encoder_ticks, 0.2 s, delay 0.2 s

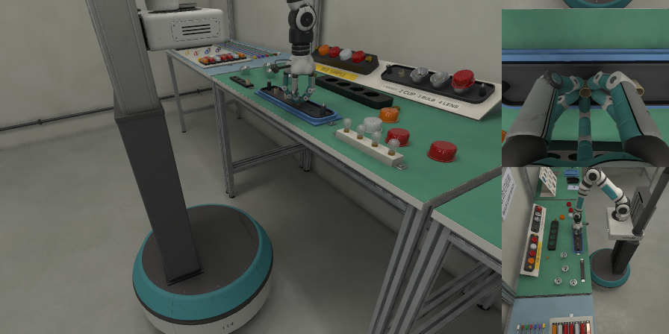R joints 8 41 128 1 10 -49, 431 -53 835, 0 0 -100, 77 63 0, 18, tips 0 -18 145, 17 -5 145, 11 14 144, -11 13 144, -16 -6 144. Torso joints 770. Base. Camera -92 -882 1167, 31 79 -53, 92 -40 -6
2144,2516,3509,2063,2165,1490,18,0,-18,145,17,-5,145,11,14,144,-11,13,144,-16,-6,144,770,0,0,2048

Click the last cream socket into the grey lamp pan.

2081,2428,3555,2058,2208,1558,40,0,-28,146,26,-8,146,16,22,146,-17,23,146,-26,-9,146,771,0,0,2048
